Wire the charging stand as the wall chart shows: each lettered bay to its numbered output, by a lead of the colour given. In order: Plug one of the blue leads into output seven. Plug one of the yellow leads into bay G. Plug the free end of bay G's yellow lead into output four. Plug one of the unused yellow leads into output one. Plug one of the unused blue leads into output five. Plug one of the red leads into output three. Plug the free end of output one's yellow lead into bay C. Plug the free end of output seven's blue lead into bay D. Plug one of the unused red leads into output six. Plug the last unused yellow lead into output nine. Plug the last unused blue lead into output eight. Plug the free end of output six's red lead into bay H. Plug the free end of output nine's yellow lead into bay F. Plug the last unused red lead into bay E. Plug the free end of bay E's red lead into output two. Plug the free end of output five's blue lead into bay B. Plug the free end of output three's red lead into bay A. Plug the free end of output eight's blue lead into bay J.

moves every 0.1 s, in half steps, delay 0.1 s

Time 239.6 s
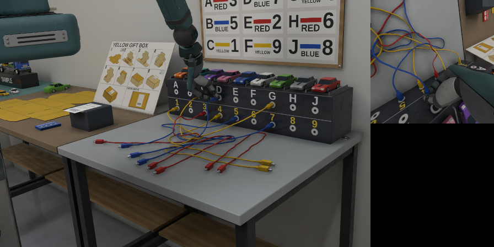C516 R519576586574567503441563550000t517537624i516558626m506545563e468450532

Rt501520492i504478491
R503500502501498498500t501525489i505473488
R508500506500496497500t503533484i507466482
R511498508500494497500t503533483i506465481
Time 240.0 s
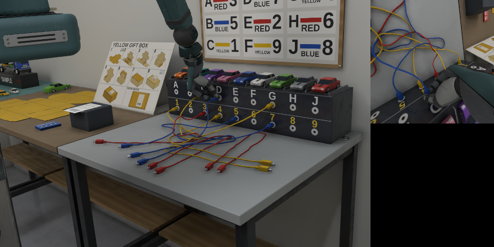C516 R519576586574567503441563550000t517538624i517558626m506545563e468450532

R512498511498494499500
R514496512498496499500t502532483
R515496510
R515496510501498498500
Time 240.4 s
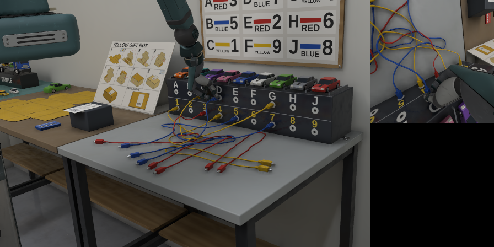C516 R519576587574567504439565546000t519539624i516558626m506545563e468451532

hold
hold
R513496509501500498500t499530484i507464480
hold
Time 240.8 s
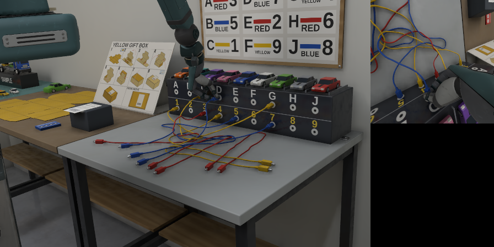C516 R519576587574567504439565546000t519539623i516559626m506545563e468451532

hold
hold
R514498508502494494500
R517498507500486493500
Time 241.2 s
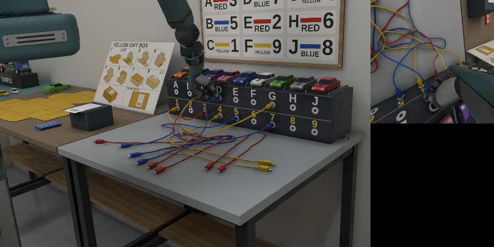C516 R520576587574567505439565545000t519539623i517559626m506545563e468451532

R515498506499484492500
R513498506500488493500
R513498506502494494500t499530485i507463480
hold
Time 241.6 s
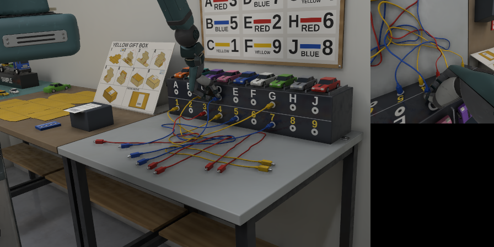C516 R520576587576564511438568538000t519539623i516559626m506545563e468451532

hold
R503498502501500498500t498528486i507464481
R497502498500500500500t497527487i506465482
R497502498t497526488i506467483
